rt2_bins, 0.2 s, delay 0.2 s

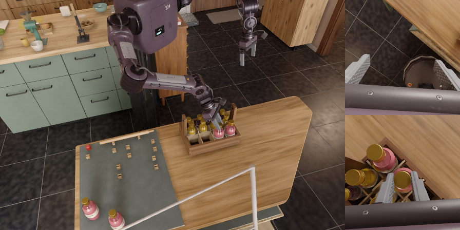R 560 -96 142, 48 12 -87, 25 -97 0, 27. L 474 314 282, 17 -1 -99, -3 -100 0, 110. Base. Camera 947 -859 1070, -48 52 -71, 77 64 -5

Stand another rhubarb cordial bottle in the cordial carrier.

0 128 128 129 128 128 128 151 128 128 128 128 128 128 0 128 128 128
